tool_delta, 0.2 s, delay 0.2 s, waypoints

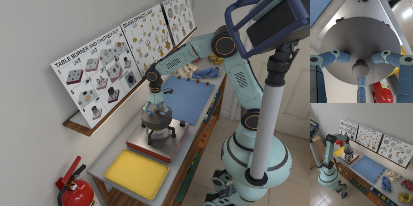R -38 742 844, -1 100 -1, -14 -1 -99, 47, tips 0 -33 132, 27 15 132, -26 15 132. Base. Camera 1791, -4 62 78, 100 7 0

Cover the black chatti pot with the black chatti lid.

R505502463500500500475t500510497i489494495m510494495 B500501500
